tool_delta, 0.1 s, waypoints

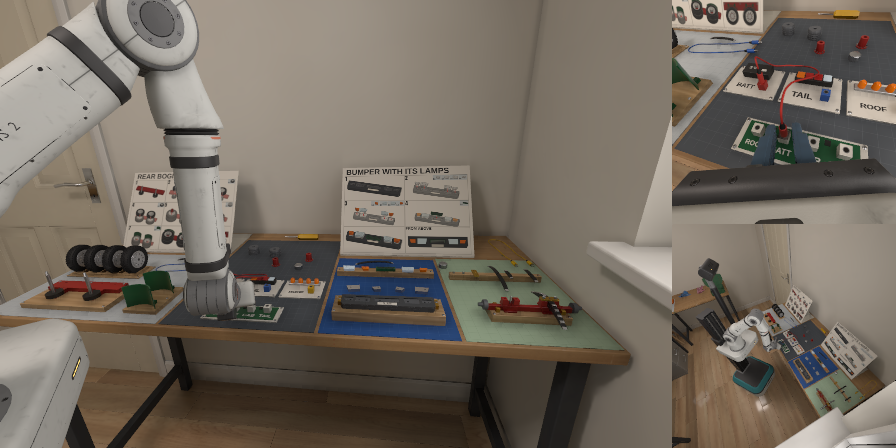R -254 387 618, -17 58 80, 98 0 21, 20. Base. Camera 425, -1 32 95, 100 4 0

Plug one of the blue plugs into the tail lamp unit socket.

R518495473500499500500 B499500500
